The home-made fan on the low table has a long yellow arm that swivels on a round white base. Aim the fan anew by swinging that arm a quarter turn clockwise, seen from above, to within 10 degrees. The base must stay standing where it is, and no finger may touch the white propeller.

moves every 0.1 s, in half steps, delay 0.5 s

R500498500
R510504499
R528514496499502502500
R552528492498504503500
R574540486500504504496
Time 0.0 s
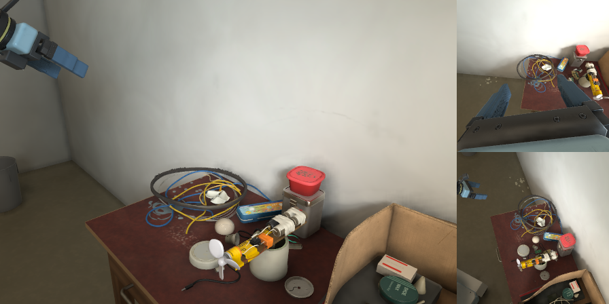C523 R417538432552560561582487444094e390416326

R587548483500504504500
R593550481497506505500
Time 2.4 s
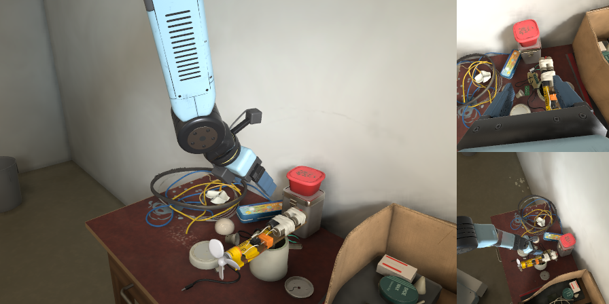C523 R519594412548574546570498429078e470452333

R512514507
hold
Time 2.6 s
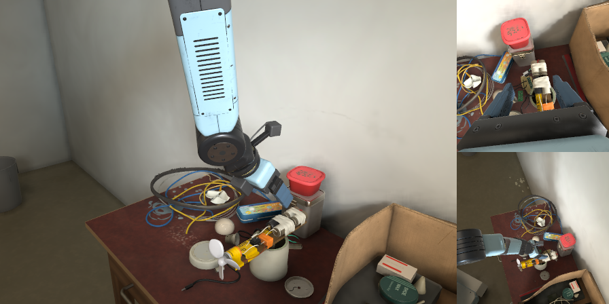C523 R529601412548576544569499428078e481463329

hold
hold
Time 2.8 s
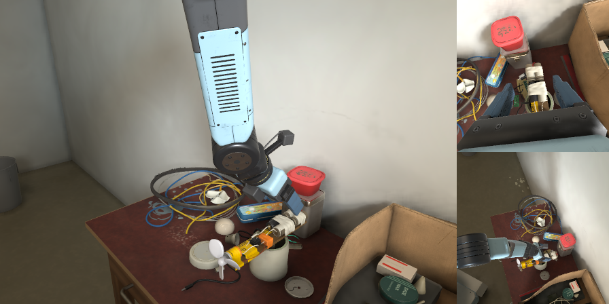C523 R533606412547577544568500427078e484467330

hold
hold
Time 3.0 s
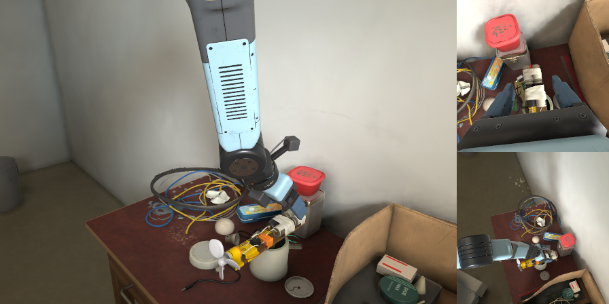C523 R535607413547577543568500427075e484468331

hold
hold
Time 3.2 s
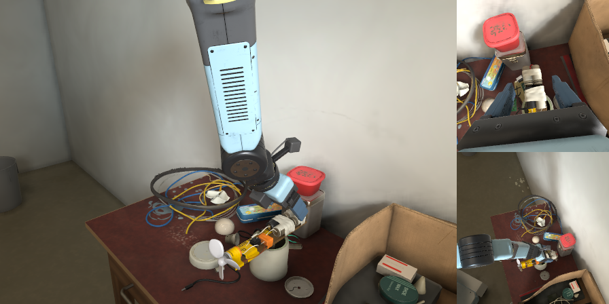C523 R535608413547577543568500426075e484469332

R500494500
hold
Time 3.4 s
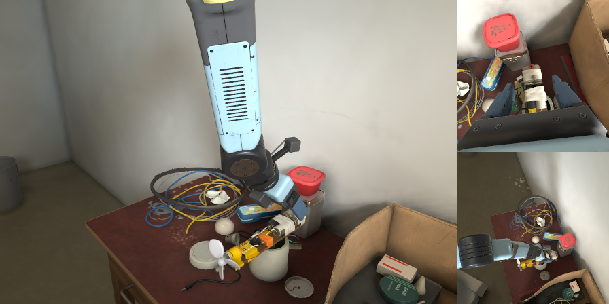C523 R535608413547577543568500426075e484469332

R498494499
hold
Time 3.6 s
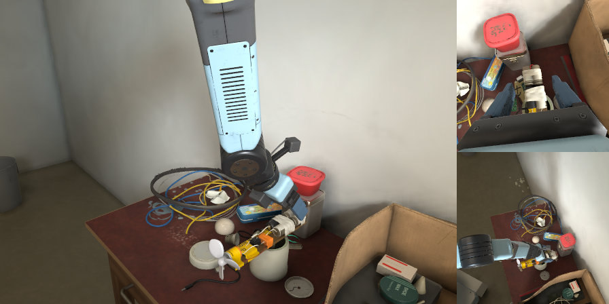C523 R535608413547577543568500426075e484469332

hold
R499500502500500500496
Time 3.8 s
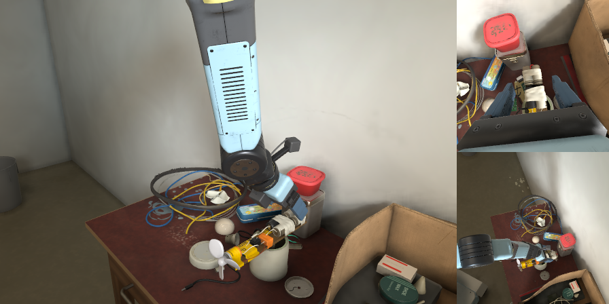C523 R535608413547577543568500426075e484469332

R505510508
R511520516500498500488
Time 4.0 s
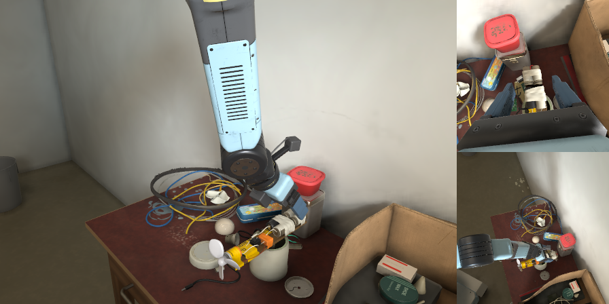C523 R535607413547577543568500426075e484469332

R517532522
R519538523500498500493
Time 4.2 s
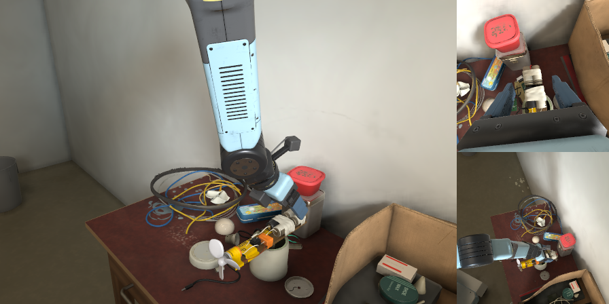C523 R535607413547577543568500426075e484469332

R520536521
R517528518501500498494
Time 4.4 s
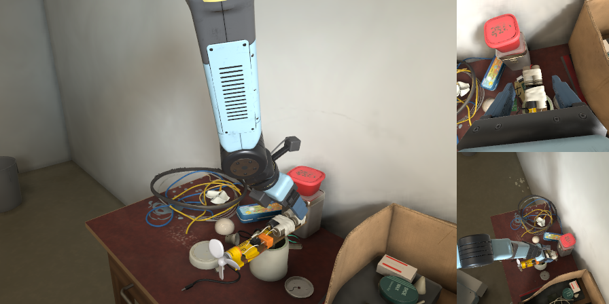C523 R535608413547577543568500426075e484469332

R512518512e516530500
R508510507
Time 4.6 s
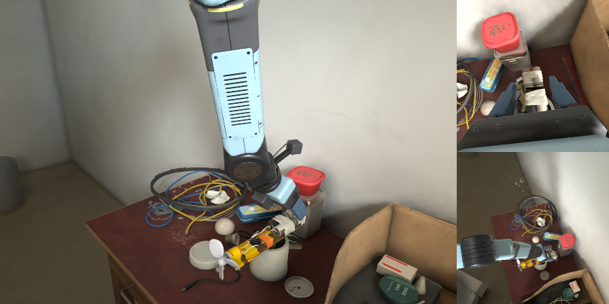C523 R537610415547577544568500427063e485471333

hold
hold
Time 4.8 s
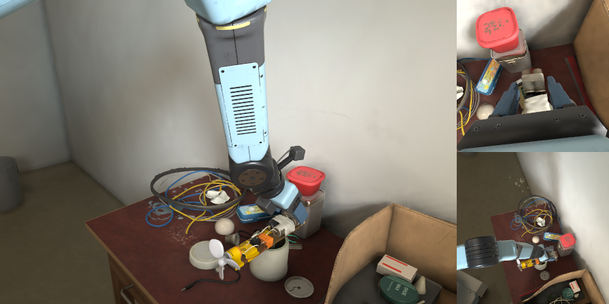C523 R539615418546577544569500427057e487476335

hold
hold
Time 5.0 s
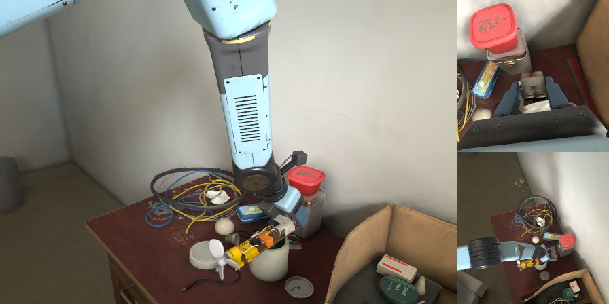C523 R541619420547577544569500427051e489481336

R502498497500508500500
R506498490500518500500
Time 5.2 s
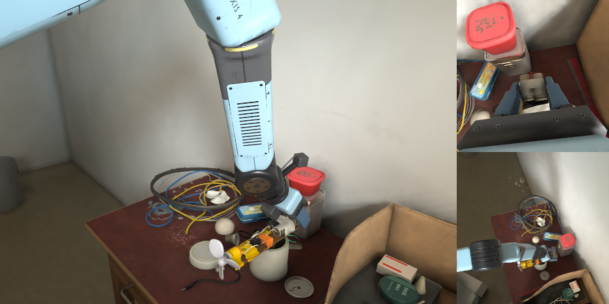C523 R542619420547577544569500427051e490482336

R512496484500528500500
R516496477500536500500
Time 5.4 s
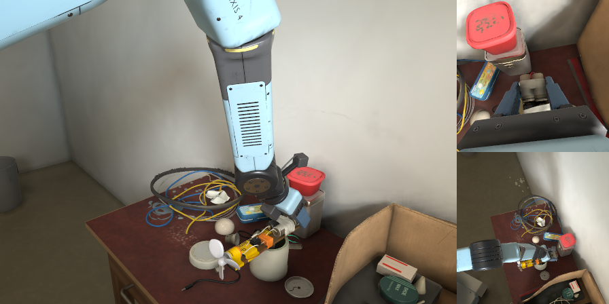C523 R542619420547577544569500427051e490482336

R513496475500540500500
R512496472500540500500
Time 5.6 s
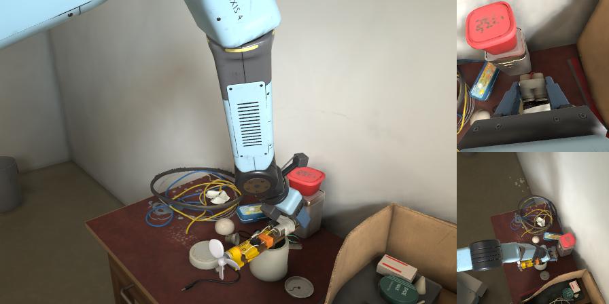C523 R542619420547577544568500427051e490482336

R510496471500540500500
R509496470500542500500
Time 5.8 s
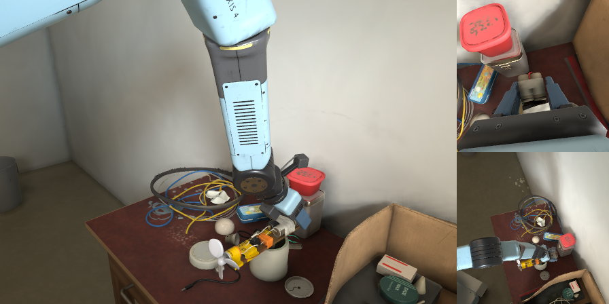C523 R543619419550577540562500422051e489482338

R507498469498542499500
R504498470498540499500
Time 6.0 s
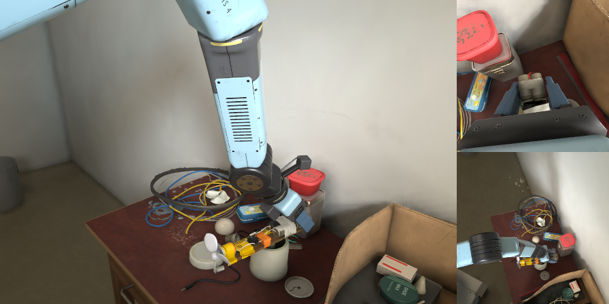C523 R544619416555577533551500414051e486481342

R501498471500540500500
R500496469500540500500
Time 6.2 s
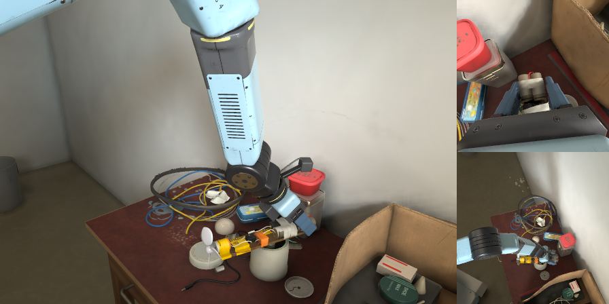C523 R546619412560577523534501406051e483480347

R497496470500540500500
R495496469499540502500
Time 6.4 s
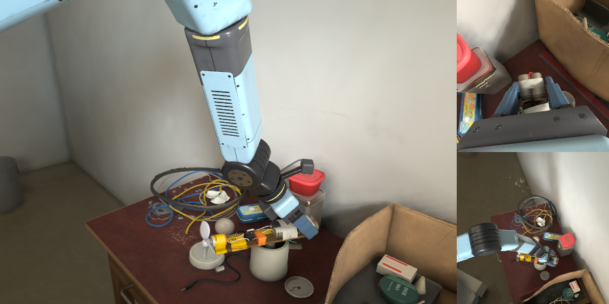C523 R547619409563577513520501402051e480480350

R494498471497540501500
R491498472498540499500
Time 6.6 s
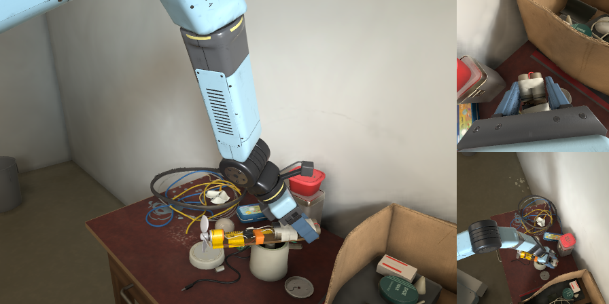C523 R547619407564577506509500400051e480480352

R487498471500540500500
R487496471500542500500
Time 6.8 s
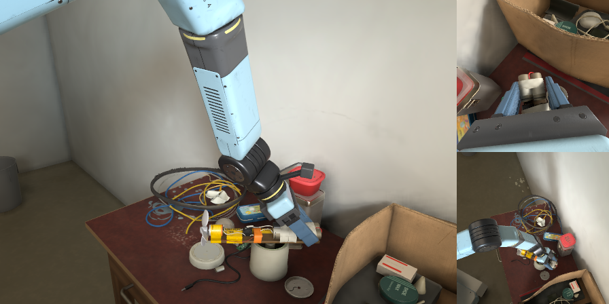C523 R547619403564577495491501400051e479481354

R485498475500540500500
R482498475500540500500
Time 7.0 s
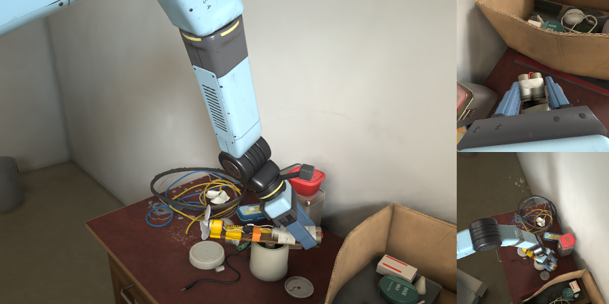C523 R546619400562577485476500403051e479482354

R482496475500538500500
R483496478500536500500
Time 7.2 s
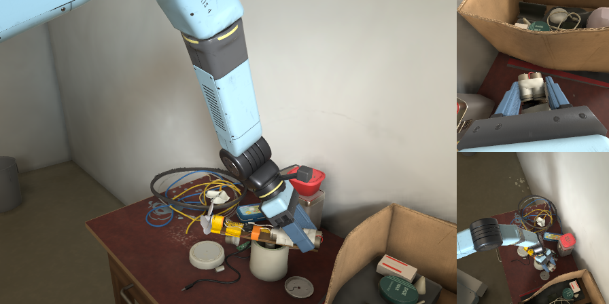C523 R545619397559577476462500407051e479483355

R486498485498528499500
R487498490497520501500
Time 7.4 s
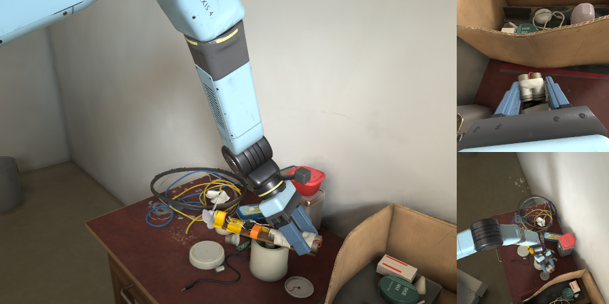C523 R544619394556577469452500412051e479483355

R493498496500512500500
hold
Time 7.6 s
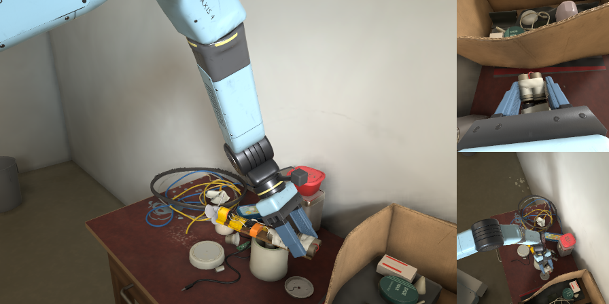C523 R542619391550577460437501422051e479485356

R498496499500500500500
hold
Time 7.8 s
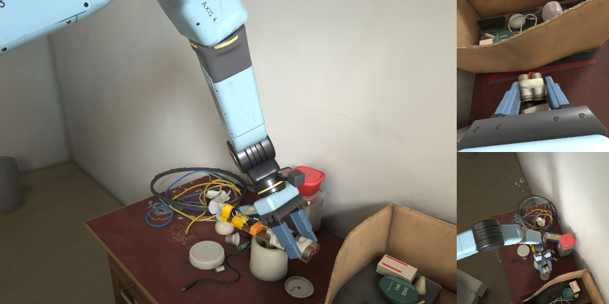C523 R540619389545577455429501430051e480486356

R500496500500500500515
hold
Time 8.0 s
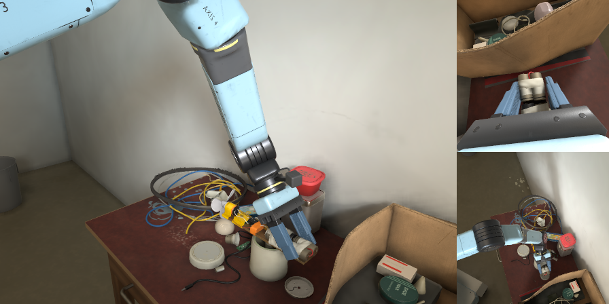C523 R540619389543577452426500433051e480487357

hold
hold
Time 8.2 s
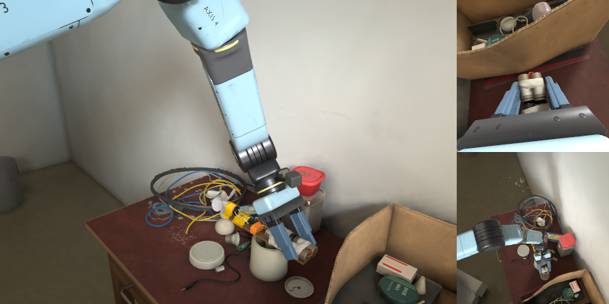C523 R539619389543577452425500433051e480487356

R497494501500500500505
R490480508
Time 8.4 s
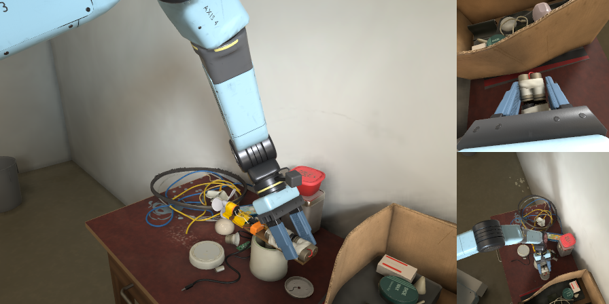C523 R539619389543577452425500433051e480487356

R482462517500500500509
R476436525
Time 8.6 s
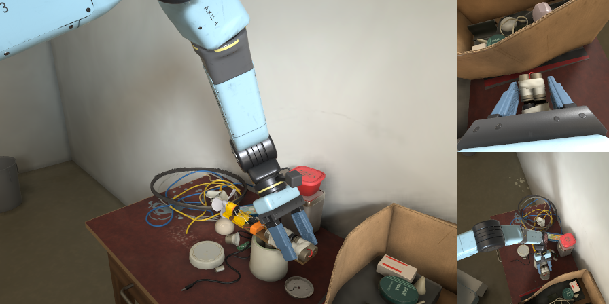C523 R540619389543577452425500433063e480487356

R474416528500500500510e478448489
R474402528
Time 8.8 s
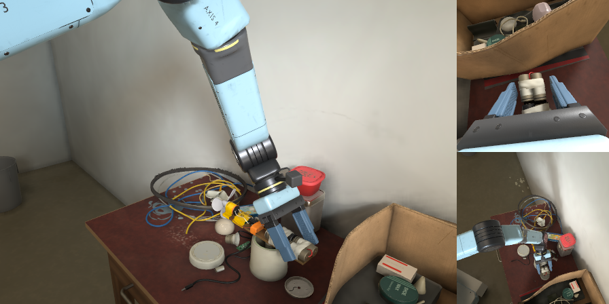C523 R539619389543577452425500433071e480487356

R478406524500500500506
R480422521
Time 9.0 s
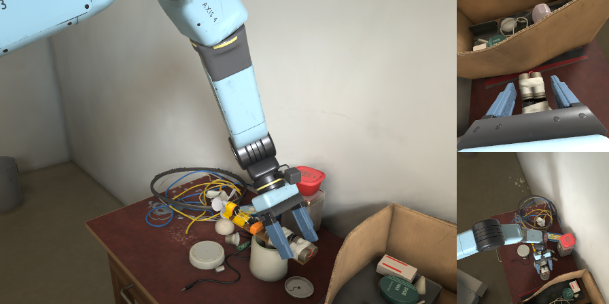C523 R538617390543577452425500433075e479486356

R485444514
R490470508
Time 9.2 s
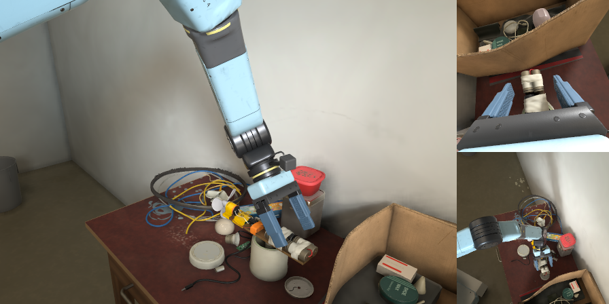C523 R535607394543577453426500433089e476479356

hold
hold
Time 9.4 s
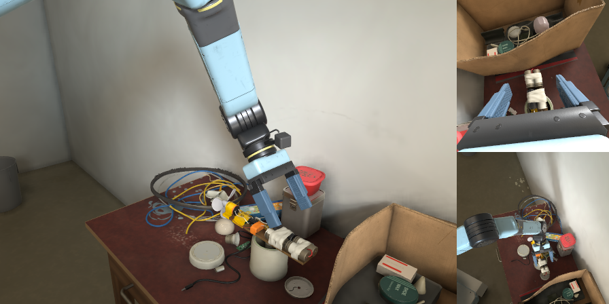C523 R533597396543577453426501433094e473473354

hold
hold
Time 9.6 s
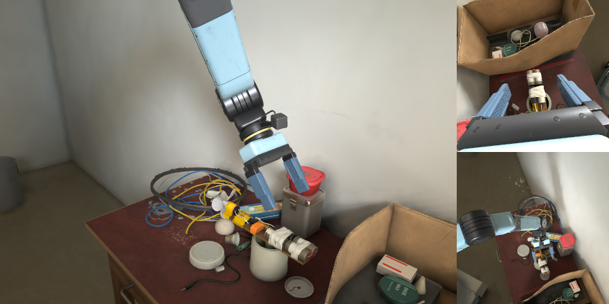C523 R531591398543577453426501433094e471469353

hold
hold
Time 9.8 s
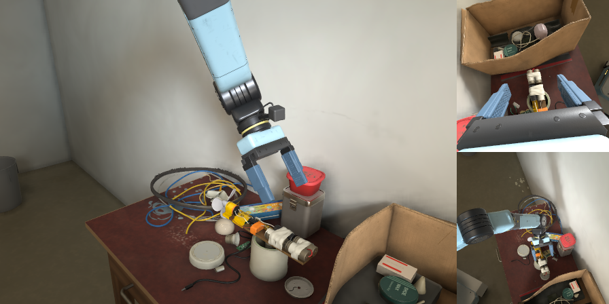C523 R531590398543577453426501433094e470468353

hold
hold
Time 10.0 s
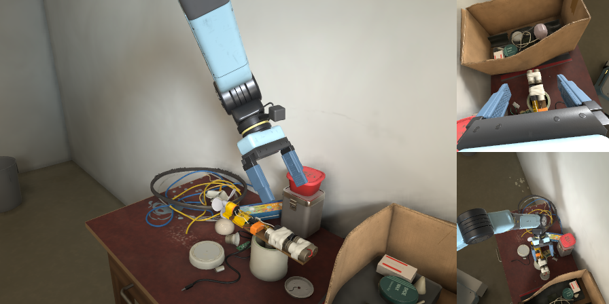C523 R531590398543577453426500433094e470469353

hold
hold
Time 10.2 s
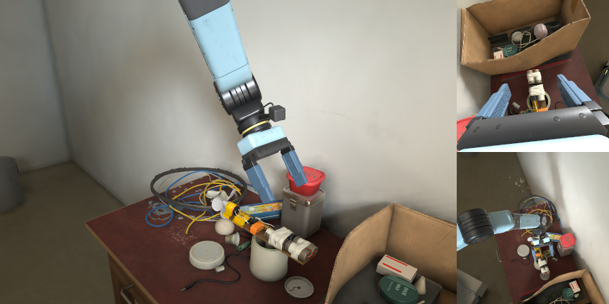C523 R531590398543577453426500433094e470469353

hold
hold
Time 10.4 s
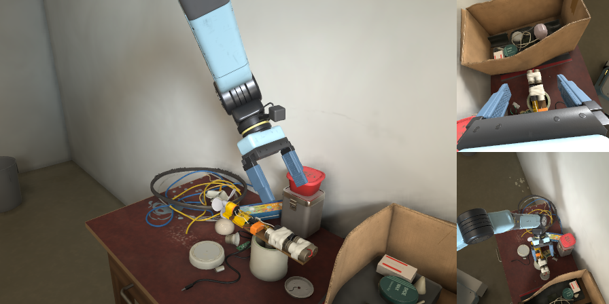C523 R531590398543577453426500433094e470469353

hold
hold
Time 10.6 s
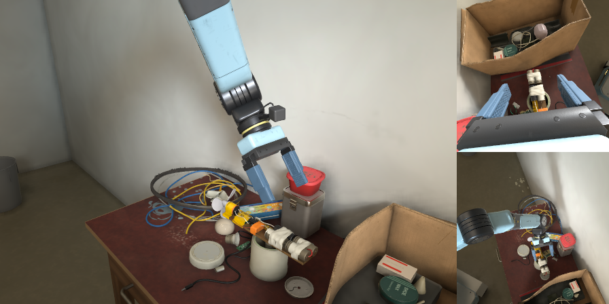C523 R531590398543577453425500433094e470469353

hold
hold
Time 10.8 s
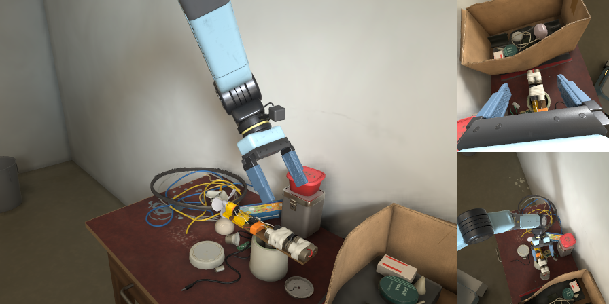C523 R531590398543577453426500433094e470469353

hold
hold
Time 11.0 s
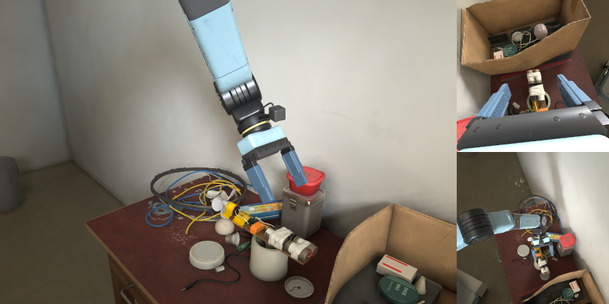C523 R531590398543577453426500433094e470469353

hold
hold
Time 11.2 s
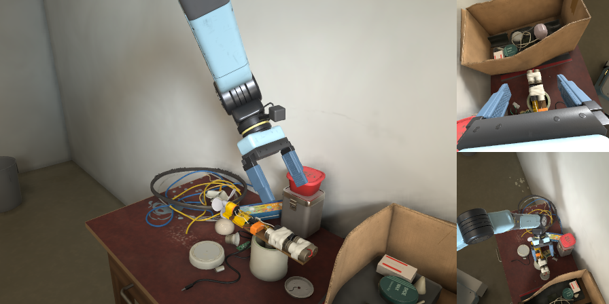C523 R531590398543577453426500433094e470469353

done
